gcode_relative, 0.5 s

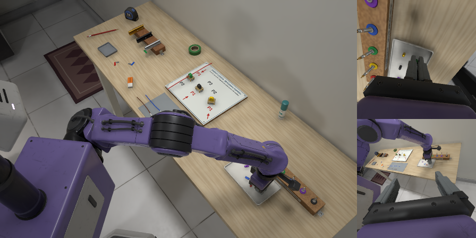R 401 -70 354, 18 88 -45, 95 -27 -17, 94. L 571 273 39, 0 0 -100, -62 -79 0, 7. Camera 448 -180 1014, -16 58 -80, 98 16 -8

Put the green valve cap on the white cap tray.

T2 G91 G1 X0.4 Y-0.2 Z-16.7 A0.0 B0.0 C0.0 S0.1
